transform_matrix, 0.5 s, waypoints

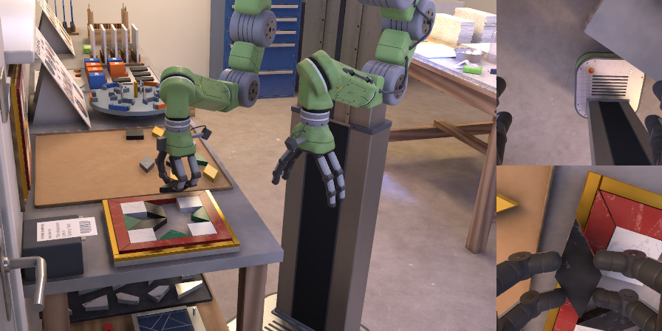R 409 -122 54, -1 -1 -100, 23 97 -1, 24, tips 19 -21 130, 18 19 131, -18 19 131, -18 -20 131. L 330 205 137, 0 0 -100, 0 -100 0, 126, tips 18 74 147, 18 -74 147, -18 -74 147, -18 74 147. Base. Camera 1304 841 682, -71 -59 -40, -65 76 5
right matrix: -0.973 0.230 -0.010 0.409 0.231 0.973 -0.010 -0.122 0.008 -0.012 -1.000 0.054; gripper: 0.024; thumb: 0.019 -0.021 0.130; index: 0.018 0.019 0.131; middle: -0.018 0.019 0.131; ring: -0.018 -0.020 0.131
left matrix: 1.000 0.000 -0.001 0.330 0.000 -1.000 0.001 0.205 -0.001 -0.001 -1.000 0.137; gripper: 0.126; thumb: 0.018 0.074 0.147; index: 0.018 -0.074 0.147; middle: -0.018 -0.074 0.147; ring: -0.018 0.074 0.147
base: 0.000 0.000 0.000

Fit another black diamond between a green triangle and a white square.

right matrix: -0.986 0.165 0.002 0.458 0.165 0.986 0.000 -0.044 -0.002 0.000 -1.000 0.048; gripper: 0.010; thumb: 0.019 -0.014 0.127; index: 0.018 0.007 0.125; middle: -0.018 0.007 0.125; ring: -0.018 -0.006 0.124
left matrix: 1.000 0.000 -0.003 0.330 0.000 -1.000 -0.001 0.206 -0.003 0.001 -1.000 0.137
